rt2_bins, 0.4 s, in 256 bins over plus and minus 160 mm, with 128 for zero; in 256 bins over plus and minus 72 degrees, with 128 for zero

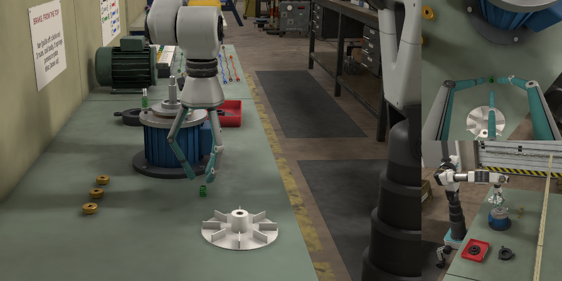R 433 20 49, 0 0 -100, -100 0 0, 30, tips 0 -22 200, 19 10 199, -18 11 199. Base. Camera 428 1027 466, -1 -95 -32, -100 1 -1

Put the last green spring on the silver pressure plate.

0 130 127 114 128 128 128 211 128 128 128 128 128 128 128 128 128 128 128 128
